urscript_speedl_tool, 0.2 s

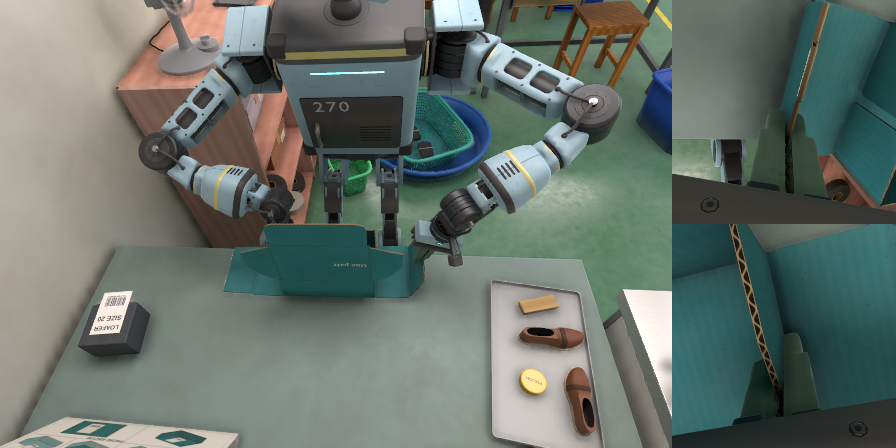R -219 922 560, -2 95 -33, -100 0 8, 3. L 135 875 548, -36 93 2, -93 -36 6, 2. Base. Camera 1280, -7 79 61, 100 9 0

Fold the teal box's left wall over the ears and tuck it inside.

speedl(in_tool([0.000, 0.000, 0.000, 0.00, 0.00, 0.00]), a=5) # right
rq_move(254) # right
speedl(in_tool([0.002, 0.063, -0.060, 0.25, 0.02, -0.02]), a=5) # left
rq_move(255) # left
set_base([0.000, 0.000, 0.00])
